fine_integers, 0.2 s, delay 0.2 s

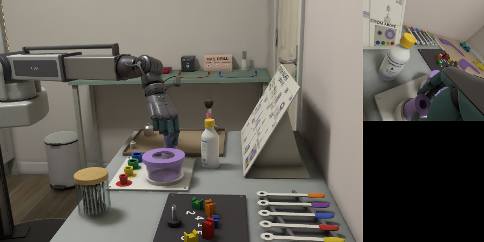R 608 -580 83, 1 0 -100, 24 -97 0, 32, tips 15 22 122, 24 70 123, 6 69 122, -8 29 65, -17 31 57. Base. Camera 495 -1719 466, 13 95 -28, 99 -14 -4
60758,-57966,8311,-31170,-3747,-193,3235,1463,2194,12186,2418,6955,12316,595,6904,12249,-768,2904,6452,-1730,3142,5665,0,0,0

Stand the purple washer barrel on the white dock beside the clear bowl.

60752,-57882,10012,-31173,-3746,-193,4076,1467,1670,12185,2364,7580,12324,596,7524,12258,-738,2902,6598,-1686,3149,5723,-16,9,1
